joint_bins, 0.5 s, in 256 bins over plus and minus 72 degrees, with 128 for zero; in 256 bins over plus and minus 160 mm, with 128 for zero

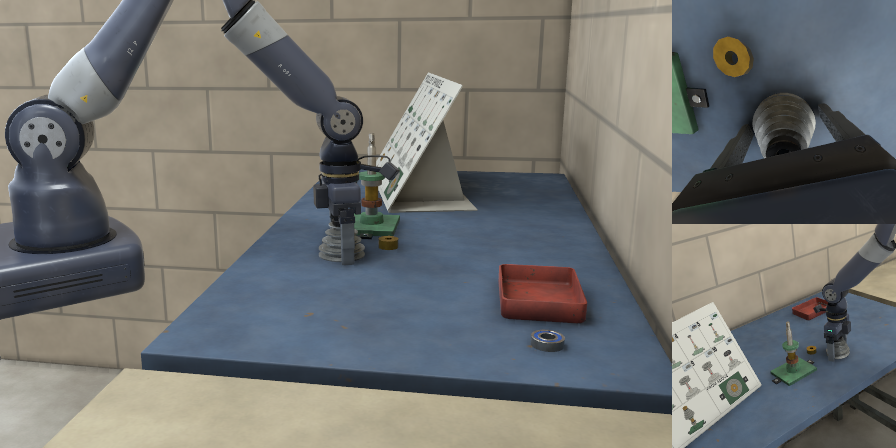R joints 24 47 90 0 43 -1, 477 -188 12, 1 0 -100, -40 -92 0, 96. Torso joints 472. Base. Camera -176 -1168 382, 53 81 -27, 84 -55 -1

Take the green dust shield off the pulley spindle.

127 119 129 128 134 129 224 128 128 128 128
